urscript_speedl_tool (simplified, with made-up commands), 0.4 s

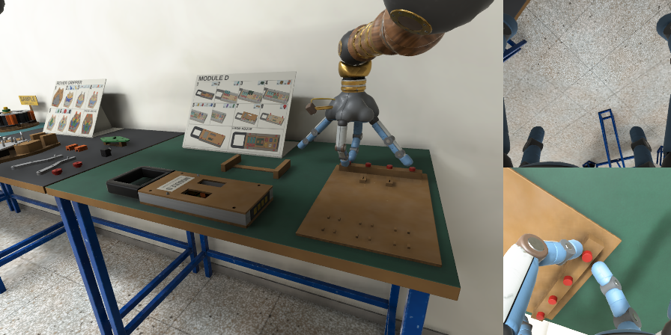R 251 270 744, 0 100 0, 62 0 78, 23, tips 0 -21 179, 146 0 158, 0 22 179, -145 0 159. L -1096 90 809, 0 100 0, 91 0 -42, 195, tips 0 110 179, 110 0 179, 0 -110 179, -110 0 179. Base. Camera 306, -2 35 93, 100 6 0

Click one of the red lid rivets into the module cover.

right: speedl(in_tool([0.001, -0.001, 0.016, 0.00, 0.00, 0.00]), a=5)
right: rq_move(241)
right: set_thumb([0.000, 0.010, 0.000])
right: set_index([0.000, 0.000, 0.000])
right: set_middle([0.000, -0.013, -0.002])
right: set_ring([0.000, 0.000, 0.000])
left: speedl(in_tool([0.000, 0.000, 0.000, 0.00, 0.00, 0.00]), a=5)
left: rq_move(0)
left: set_thumb([0.000, 0.000, 0.000])
left: set_index([0.000, 0.000, 0.000])
left: set_middle([0.000, 0.000, 0.000])
left: set_ring([0.000, 0.000, 0.000])
set_base([0.000, 0.000, 0.000])
